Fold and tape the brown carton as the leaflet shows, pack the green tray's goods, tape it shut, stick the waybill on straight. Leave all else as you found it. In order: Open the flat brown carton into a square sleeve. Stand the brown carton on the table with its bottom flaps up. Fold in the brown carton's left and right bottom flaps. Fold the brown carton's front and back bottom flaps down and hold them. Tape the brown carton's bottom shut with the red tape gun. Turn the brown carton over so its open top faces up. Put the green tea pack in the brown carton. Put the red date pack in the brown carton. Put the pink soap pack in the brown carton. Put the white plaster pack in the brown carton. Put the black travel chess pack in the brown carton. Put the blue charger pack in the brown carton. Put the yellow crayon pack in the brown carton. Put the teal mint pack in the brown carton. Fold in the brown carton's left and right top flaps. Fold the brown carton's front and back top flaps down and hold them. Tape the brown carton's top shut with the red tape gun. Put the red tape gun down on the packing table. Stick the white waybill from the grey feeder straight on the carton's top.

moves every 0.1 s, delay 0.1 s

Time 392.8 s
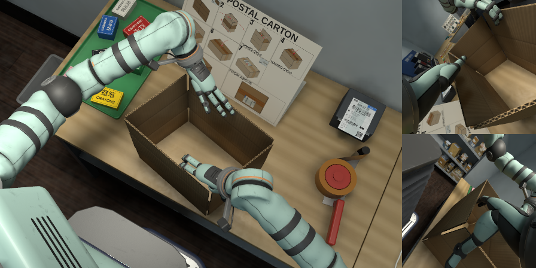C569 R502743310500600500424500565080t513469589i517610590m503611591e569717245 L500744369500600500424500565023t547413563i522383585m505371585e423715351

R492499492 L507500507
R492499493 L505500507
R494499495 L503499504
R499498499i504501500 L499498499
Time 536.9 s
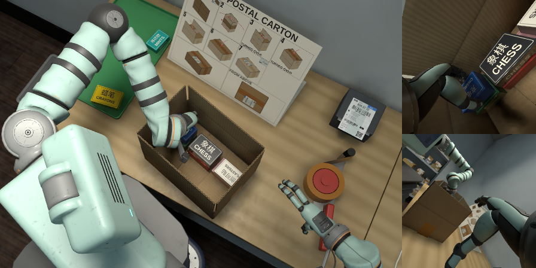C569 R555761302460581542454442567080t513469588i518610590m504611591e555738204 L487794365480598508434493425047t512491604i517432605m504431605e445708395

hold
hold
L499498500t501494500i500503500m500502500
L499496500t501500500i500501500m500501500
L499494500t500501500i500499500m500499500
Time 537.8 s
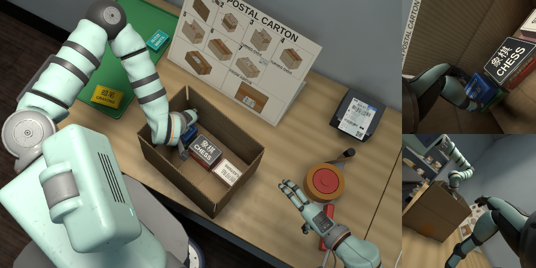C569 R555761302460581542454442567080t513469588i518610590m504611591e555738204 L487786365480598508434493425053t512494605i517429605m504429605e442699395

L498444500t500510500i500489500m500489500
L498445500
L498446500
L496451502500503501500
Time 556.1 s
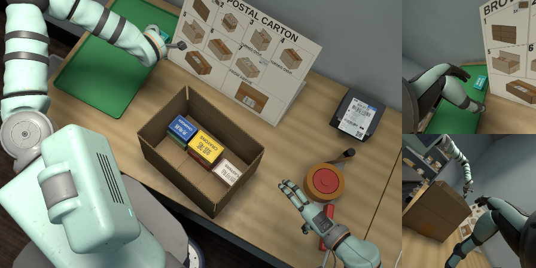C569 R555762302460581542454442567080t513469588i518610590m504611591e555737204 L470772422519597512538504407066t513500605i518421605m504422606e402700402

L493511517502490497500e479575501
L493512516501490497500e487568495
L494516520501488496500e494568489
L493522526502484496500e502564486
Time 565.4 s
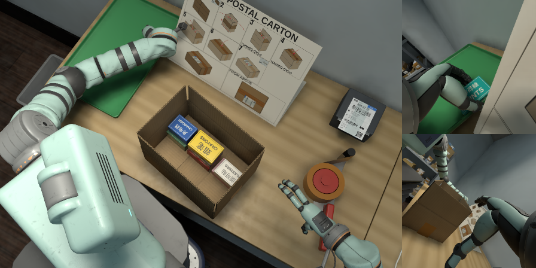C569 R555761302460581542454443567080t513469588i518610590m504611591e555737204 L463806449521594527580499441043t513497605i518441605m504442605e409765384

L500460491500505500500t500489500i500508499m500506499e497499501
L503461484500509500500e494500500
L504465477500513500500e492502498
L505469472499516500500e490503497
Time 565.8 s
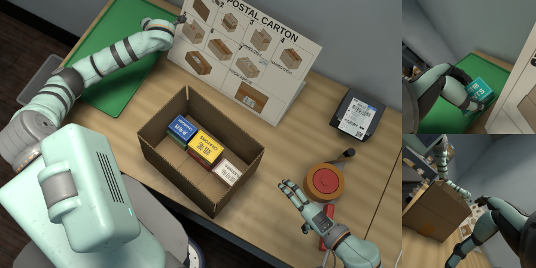C569 R555761302460581542454442567080t513469588i518610590m504611591e555737204 L465790444524594525574499433041t513497605i518442606m503443605e406765384

L506470470499517500500e492502498
L506471470499518500500
L507471469499518500500
L507471468499518500500
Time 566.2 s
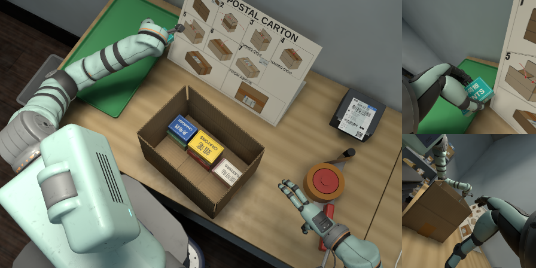C569 R555761302460581542454442567080t513469588i518610590m504611591e555737204 L468777431530594517554498416041t513497605i518442606m503443605e403767383

L507471469499518500500e504501500
L507471469499518500500e506499501
L507470469499518500500e503490508
L508470469499519500500e493472522
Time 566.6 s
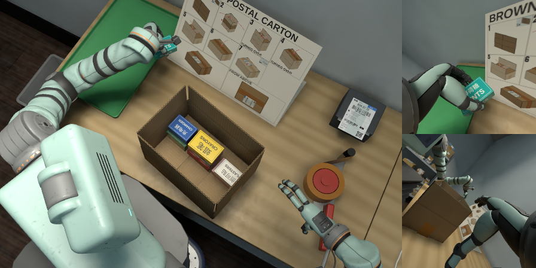C569 R555761302460581542454442567080t513469588i518610590m504611591e555737204 L472764417533594508529498404041t513497605i518442606m503443605e404765384

L508471468499519500500e487457530
L508473467498518500500e489452529
L511475466498517500500e496453524
L514479465498516500500e503456520
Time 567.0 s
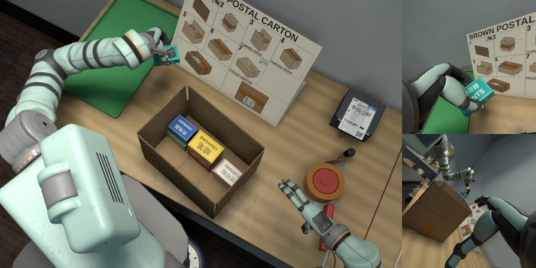C569 R555761302460581542454443567080t513469588i518610590m504611591e555737204 L476753403534594498502498400041t513497605i518442606m503443605e399746396

L517483463498516500500e511462515
L520487460498515500500e520469511
L524491458498514500500e530478507
L527496457498514500500e538490502
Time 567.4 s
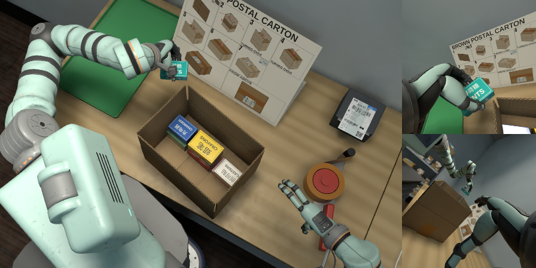C569 R555761302460581542454443567080t513469588i518610590m504611591e555737204 L485747386532594490480496402041t513497605i518442606m503443605e407732401

L529498456498513500500e544498497
L529498455498513500500e545495495
L529498455499513500500e544492493
L529499455499513499500
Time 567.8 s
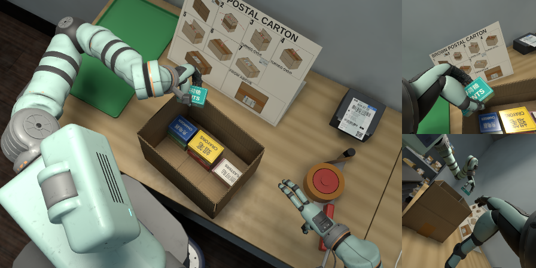C569 R555762302460582542454443567080t513469588i518610590m504611591e555737204 L498746367528594483461495408041t513497605i518442606m503443605e427729400

L529498455499513499500
L529499455498513500500e544507480
L529499456499512500500e542511476
L527502459499512499500
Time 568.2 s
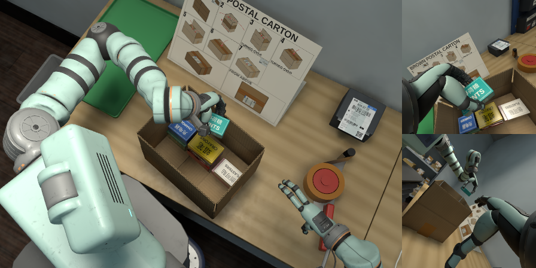C569 R555762302460581542454443567080t513469588i518610590m504611591e555737204 L512746348524594477444494417041t513497605i518442606m503443605e446730392

L520513468499509499500
L512527479499506499500
L506540490e495547483
L501548497e485554482
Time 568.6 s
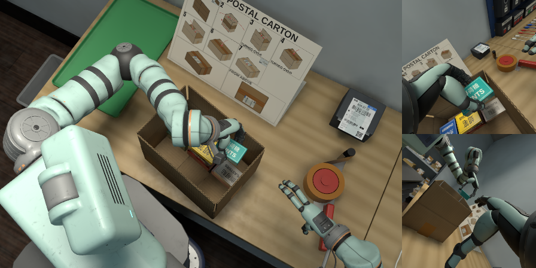C569 R555762302460581542454442567080t513469588i518610590m504611591e555737204 L520755336522594473434494425041t513497605i518442606m503443605e451744383

L499552500
L499552500
L498551500500500500500
L498547500
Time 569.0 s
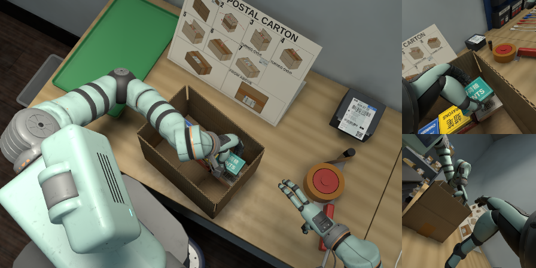C569 R555761302460581542454443567080t513469588i518610590m504611591e555737204 L521778336522594473434494425041t513497605i518442606m503443605e443760378

L499499500500500500500
hold
L499498501
hold
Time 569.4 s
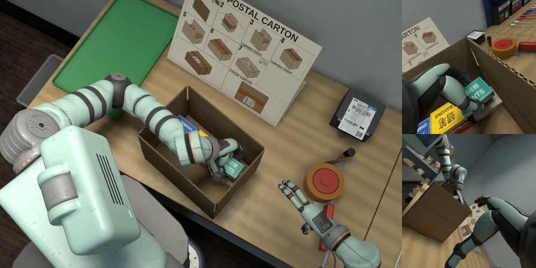C569 R555761302460581542454442567080t513469588i518610590m504611591e555737204 L521781336522594473434494425041t513497605i518442606m503443605e442760378

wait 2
Le504487508
Le509467519
L499497500e514453523
Le515449520
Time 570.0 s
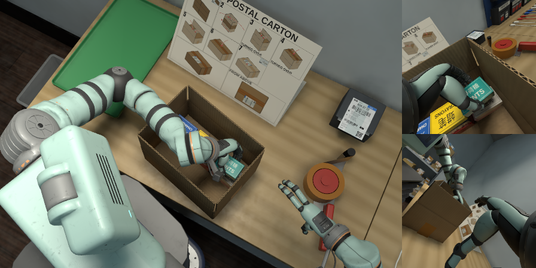C569 R555761302460581542454442567080t513469588i518610590m504611591e555737204 L521781336522594473434494425041t513497605i518442606m503443605e446748385

Le515448515
Lt501488500i499507498m500506498e515447509
L498498500e515448504
Le513456500
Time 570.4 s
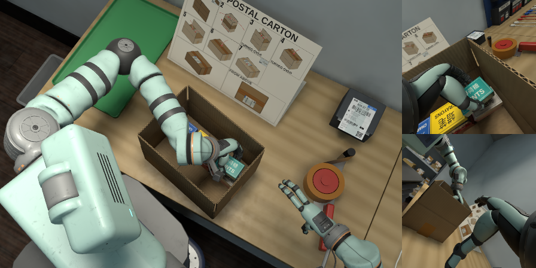C569 R555761302460581542454442567080t513469588i518610590m504611591e555737204 L521780336522594473434494425041t513497605i517442606m503443605e452725389

hold
hold
hold
L498514500e501509498
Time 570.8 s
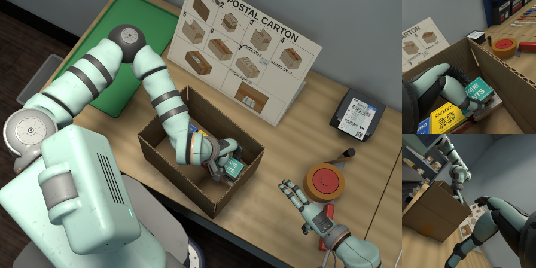C569 R555762302460581542454442567080t513469588i518610590m504611591e555737204 L521780336522594473434494425041t513497605i517442605m503443605e454720389

L498529500499501501500
L498529500
L498522500500500500500
L499511499
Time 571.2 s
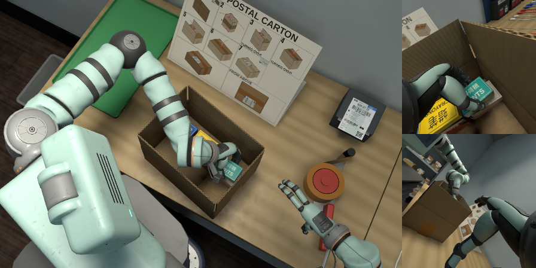C569 R555761302460581542454442567080t513469588i518610590m504611591e555737204 L521791336521594472434493425041t513497605i517442605m503443605e453728388

L499502499
L498501500
hold
Lt499491500i500504499m501504499
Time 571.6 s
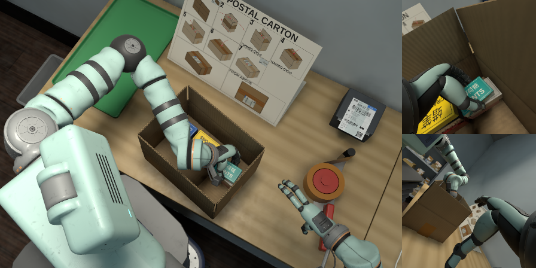C569 R555761302460581542454442567080t513469588i518610590m504611591e555737204 L521793336521594472434493425041t514497605i517443605m503444605e453728388

L499500500t500497500i500501500m500501500
L499499500t500501500i500499500m500499500
L498496499t500501500i500498500m499498500
L498490499t500501500i500498500m500498500
L499474500t500502500i500498500m500498500e502481503
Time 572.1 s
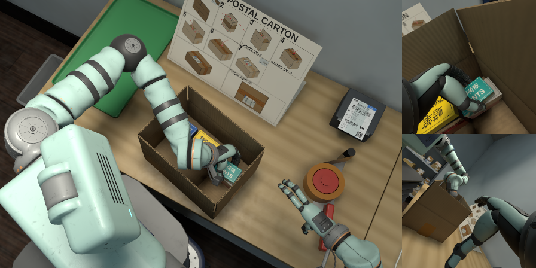C569 R555762302460581542454442567080t513469588i518610590m504611591e555737204 L521791336521594472434493425046t514500604i517441605m503442605e454728388

L499457500t500505500i500493500m500493500e502468504
L498451500t499507500i500484500m500484500e501465503
L498450500t499504500i500485500m500483500e499463503
L499451500t499499500
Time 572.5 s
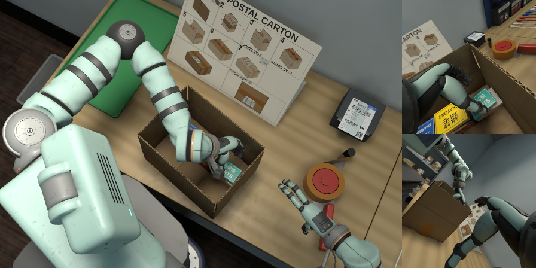C569 R555762302460581542454442567080t513469588i518610590m504611591e555737204 L521772336521594472434493425065t513506604i517427606m503429605e454712390

L499450500t500496500i501496500
L499450500t500495500
L499454500t500496500
L498472499t500496500
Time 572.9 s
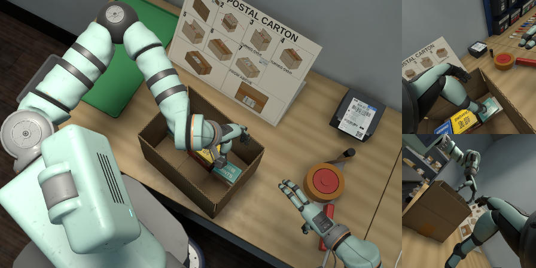C569 R555761302460581542454442567080t513469588i518610590m504611591e555737204 L521751336521594472434493425065t513501604i518423606m503423605e451697389

L498490500
hold
hold
L499499500
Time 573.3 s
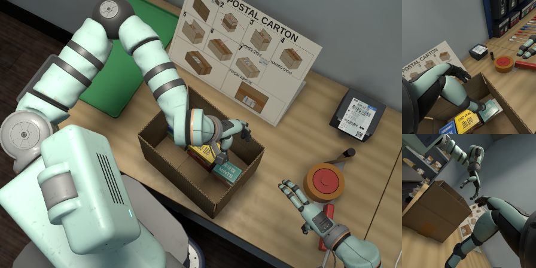C569 R555762302460581542454442567080t513469588i518610590m504611591e555737204 L521749336521594472434493425062t513498605i518423606m503423605e451695389

hold
R498495499e501494500 L498496499
R498488499e503481500 L498489499e498484496
R498480500e503470500 L498480500e496472494
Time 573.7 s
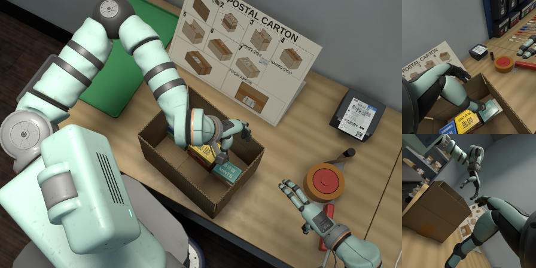C569 R555759302460581542454442567080t513469588i518610590m504611591e556733204 L521747336521594472434493425062t513498605i518423606m503423605e451692388

R498475500e502465501 L498474500e494468494
R498473499e502465501 L497474499e495469494
R498476499e502469501 L498477500e496474495
R499482501e502475502 L499482501e497480496
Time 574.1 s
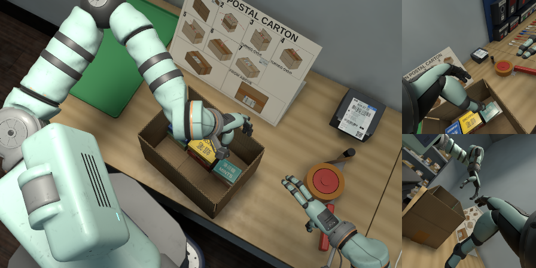C569 R555748302460581542454442567080t513469588i518610590m504611591e557718204 L520736335521594472434493425062t513498605i518423606m503423605e448678386

R500490501e501481503 L500490501e499486497
R499497501e501489502 L500497501e502494499
hold
hold
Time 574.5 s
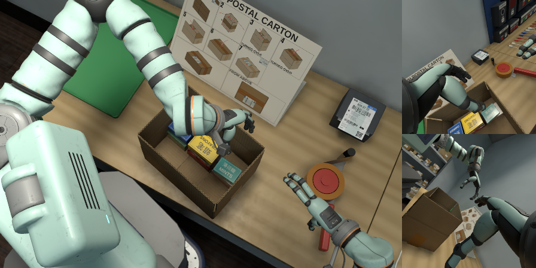C569 R555747302460581542454442567080t513469588i518610590m504611591e557713205 L521734336521594472434493425062t513498605i518423606m503423605e448674385

hold
hold
B498498505
B492491518
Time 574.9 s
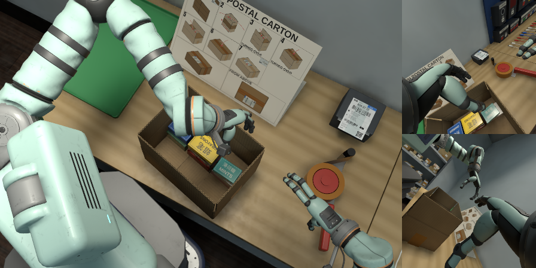C569 R555747303460581542453443567080t513469588i518610590m504611591e557712205 L521734336521594472434493425062t513498605i518423606m503423605e447674385

B485481535
B479473549
R500498493 B476469557
B476470557
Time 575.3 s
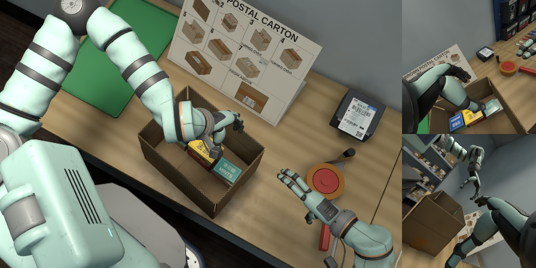C569 R552746304455582536444443560080t513469588i518610590m504611591e568712207 L513734333525594476445493417062t513498605i518423606m503423605e435674371

B479474549
B485481535
B493491517
hold
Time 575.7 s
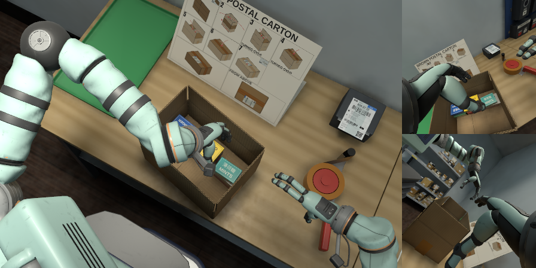C569 R551747304451581531438442553080t513469588i518610590m504611591e577713212 L509733328527594479455493411062t513498605i518423606m503423605e425674359

hold
hold
hold
hold
